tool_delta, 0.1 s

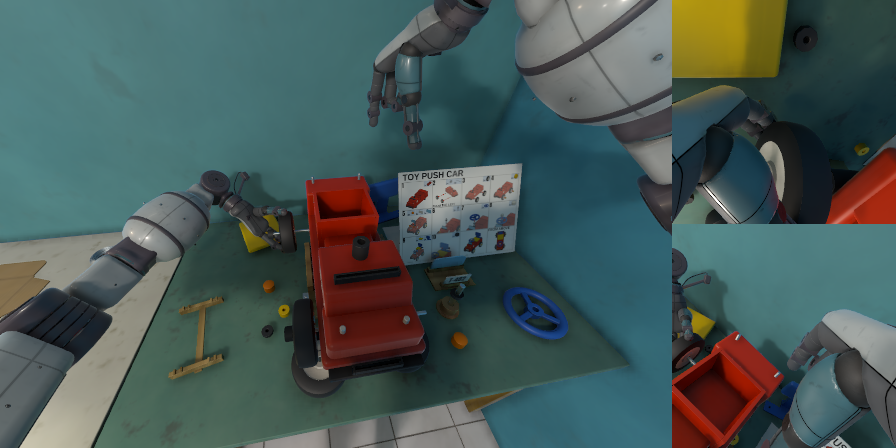R 104 142 440, 1 100 0, -41 0 91, 78, tips 21 -12 152, 22 120 155, 9 54 93. L -160 486 525, 93 -1 -37, 0 -100 0, 119, tips 22 13 151, 31 -135 150, 7 -135 154. Base. Head -9 41. Camera 1412, 0 66 75, 100 0 0

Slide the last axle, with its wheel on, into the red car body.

R482531527499498499486t500511501i500489500m500500500 L500500500500500500500t500501500i500500500m500500500 B500500500 E499500
